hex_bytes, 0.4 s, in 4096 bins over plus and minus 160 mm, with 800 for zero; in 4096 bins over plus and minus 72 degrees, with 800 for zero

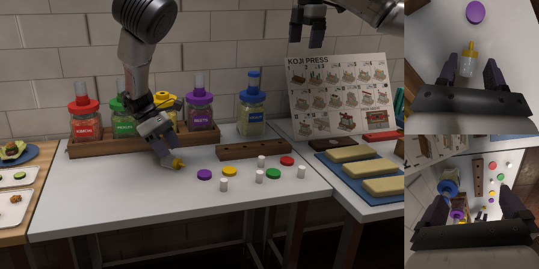R 308 165 983, 0 100 -1, 31 -1 -95, 94. L -97 449 831, 52 81 -26, -45 1 -89, 50. Base. Camera 515, 0 44 90, 100 0 0

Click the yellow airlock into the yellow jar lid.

8008008008008008000007997EB8C3800800800792800800800
